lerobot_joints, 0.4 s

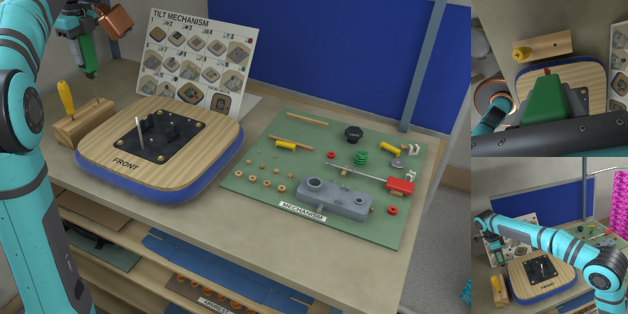R joints 8 4 84 0 92 124, 691 -87 265, 0 0 -100, 75 -66 0, 42. Base. Camera -415 -235 739, 76 -18 -63, -25 -97 -1
{"j1.pos": 7.8, "j2.pos": 4.1, "j3.pos": 84.1, "j4.pos": 0.0, "j5.pos": 91.8, "j6.pos": 123.8, "grip.pos": 38, "forward.pos": 0.0, "left.pos": 0.0, "turn_left.pos": 0.0}

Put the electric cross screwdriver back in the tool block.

{"j1.pos": 5.2, "j2.pos": 10.1, "j3.pos": 79.6, "j4.pos": 0.1, "j5.pos": 90.3, "j6.pos": 127.5, "grip.pos": 29, "forward.pos": 0.1, "left.pos": 0.0, "turn_left.pos": 0.0}
